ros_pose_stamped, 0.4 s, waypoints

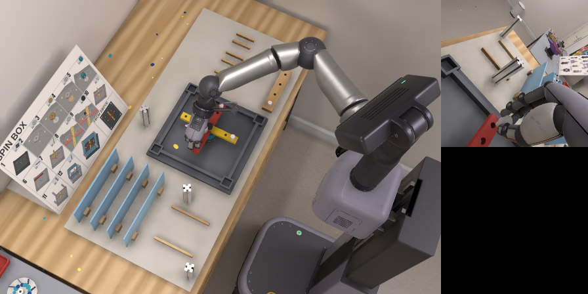R 502 -39 123, 0 0 -100, 2 100 0, 7, tips 12 28 105, 21 47 106, 5 48 105, -8 36 49. Base. Camera 227 587 1608, 13 -40 -91, -90 -43 6
pose: {position: {x: 0.5024, y: -0.0391, z: 0.1230}, orientation: {x: 0.009, y: 1.000, z: -0.002, w: 0.001}}
gripper: {position: 0.0066}
thumb: {thumb_x: 0.0123, thumb_y: 0.0281, thumb_z: 0.1048}
index: {index_x: 0.0208, index_y: 0.0467, index_z: 0.1061}
middle: {middle_x: 0.0050, middle_y: 0.0479, middle_z: 0.1051}
ring: {ring_x: -0.0081, ring_y: 0.0357, ring_z: 0.0488}
base: {forward: 0.0000, left: 0.0000, turn_left: 0.000}

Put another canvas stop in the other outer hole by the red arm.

pose: {position: {x: 0.5034, y: -0.0364, z: 0.1170}, orientation: {x: 0.009, y: 1.000, z: 0.001, w: -0.016}}
gripper: {position: 0.0000}
thumb: {thumb_x: 0.0147, thumb_y: 0.0358, thumb_z: 0.1029}
index: {index_x: 0.0191, index_y: 0.0412, index_z: 0.1040}
middle: {middle_x: 0.0056, middle_y: 0.0473, middle_z: 0.1048}
base: {forward: 0.0001, left: -0.0002, turn_left: 0.000}
